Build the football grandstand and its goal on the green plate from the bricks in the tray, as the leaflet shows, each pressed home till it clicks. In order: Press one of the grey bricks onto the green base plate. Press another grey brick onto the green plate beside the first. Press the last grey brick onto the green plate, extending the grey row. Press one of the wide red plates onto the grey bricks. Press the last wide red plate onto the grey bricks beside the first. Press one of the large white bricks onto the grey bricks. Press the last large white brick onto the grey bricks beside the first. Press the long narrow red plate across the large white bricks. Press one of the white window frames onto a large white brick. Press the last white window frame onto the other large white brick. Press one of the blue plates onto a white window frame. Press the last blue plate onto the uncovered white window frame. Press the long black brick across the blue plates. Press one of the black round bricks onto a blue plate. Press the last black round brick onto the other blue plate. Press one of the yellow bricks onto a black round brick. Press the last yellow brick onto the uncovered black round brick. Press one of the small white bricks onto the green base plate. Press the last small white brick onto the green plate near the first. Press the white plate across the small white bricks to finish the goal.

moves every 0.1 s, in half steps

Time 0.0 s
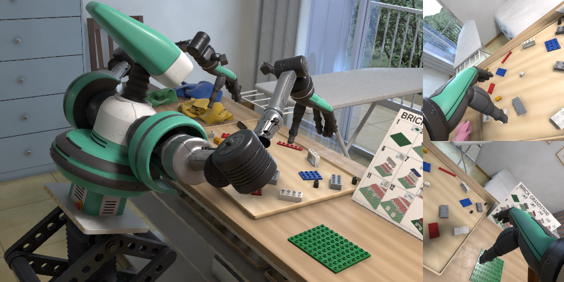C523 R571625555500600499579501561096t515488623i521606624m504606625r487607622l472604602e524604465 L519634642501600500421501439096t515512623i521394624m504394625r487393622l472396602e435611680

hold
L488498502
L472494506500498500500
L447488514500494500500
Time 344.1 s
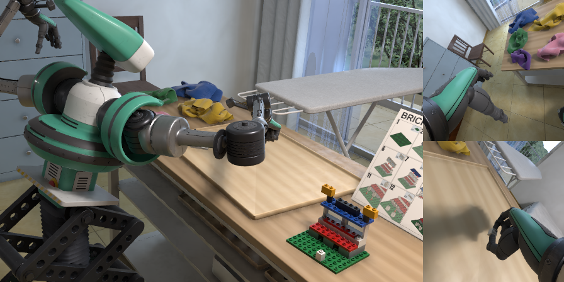C523 R552672639501600500543500590005t518533607i518559608m507545563r490542556l478542551e529623533 L358611703500600500465500406096t515512623i521394624m504394625r487393622l472396602e311630649

R495454453500504500500
R491454426500506500500
R493460404500510500500
R493466393500510500500
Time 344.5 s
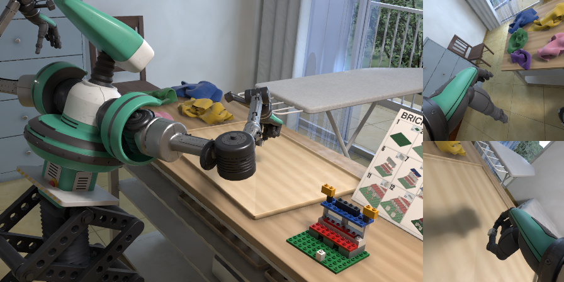C523 R551663623501600500549499587005t518533607i518559608m507545563r490542556l478542551e523627521 L358611703500600500465500406096t515512623i521394624m504394625r487393622l472396602e311630649

R495474388500510500500
R498480385499510503500e430554429
R500486384499510503500
R503488385498510501500
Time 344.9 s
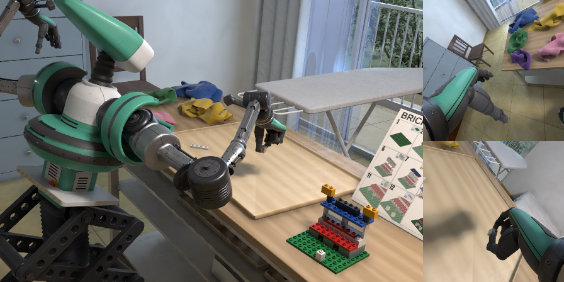C523 R550659599501600501555498584005t518533607i518559608m507545563r490542556l478542551e509637506 L358611703500600500465500406096t515512623i521394624m504394625r487393622l472396602e311630649

R505492385498512501500
R509494385498512501500e429550465
R511498384498510501500e430552473
R516500385498510501500e437544481
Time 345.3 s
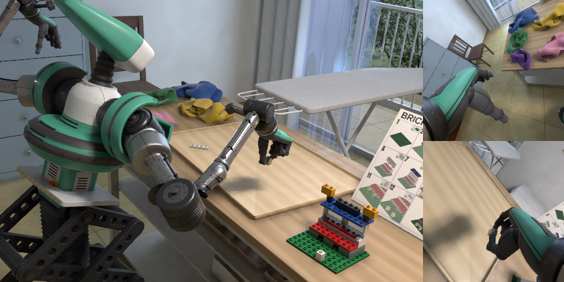C523 R552658575501600501561498579005t518533607i518559608m507545563r490542556l478542551e493649498 L358611703500600500465500406096t515512623i521394624m504394625r487393622l472396602e311630649

R517500384499510503500e443532486
R520504385499512503500e449530490
R523504386500512500500
R525508387500512500500
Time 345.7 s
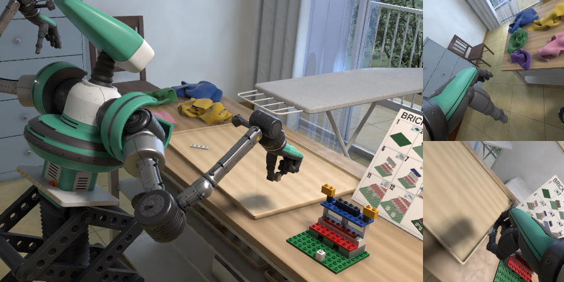C523 R556659552501600502568498574005t518533607i518559608m507545563r490542556l478542551e481655496 L358611703500600500465500406096t515512623i521394624m504394625r487393622l472396602e311630649

R528512389498510501500e471512496
R530514390498510501500e480510499
R533518391499510498500e487508501
R536522392499510498500e493500498
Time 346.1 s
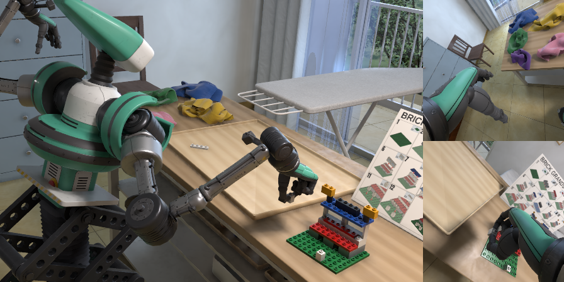C523 R562662529501600502573498568005t518533607i518559608m507545563r490542556l478542551e477657495 L358611703500600500465500406096t515512623i521394624m504394625r487393622l472396602e311630649

R536530398498510501500e497500499
R534534410498510501500
R528540429499508498500
R519540450499506498500
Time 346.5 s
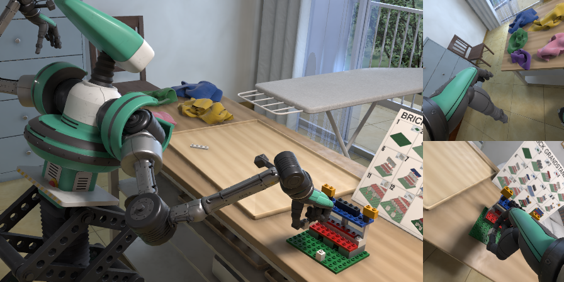C523 R569670511501600502577498564005t518533607i518559608m507545563r490542556l478542551e476657495 L358611703500600500465500406096t515512623i521394624m504394625r487393622l472396602e311630649

R511534472
R506524489
R501512497
R500504500
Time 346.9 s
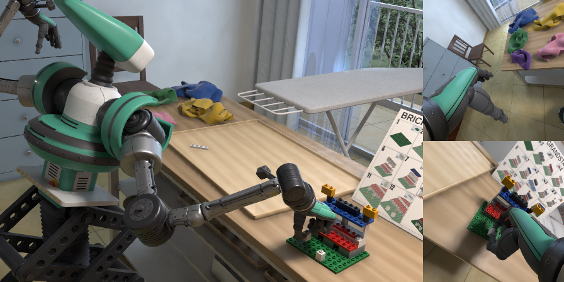C523 R570674508501600501577498563005t518533607i518559608m507545563r490542556l478542551e476658495 L358611703500600500465500406096t515512623i521394624m504394625r487393622l472396602e311630649

hold
hold
R501502502499502498500
R503506503
R501508502499502498500
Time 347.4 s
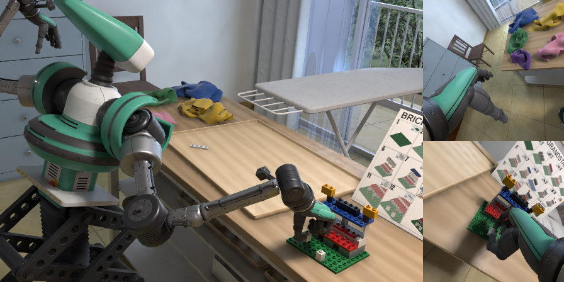C523 R570675509502600501578498563005t518533607i518559608m507545563r490542556l478542551e475658495 L358611703500600500465500406096t515512623i521394624m504394625r487393622l472396602e311630649

R500510500
R500514500
R500516500
R500516500e500510504
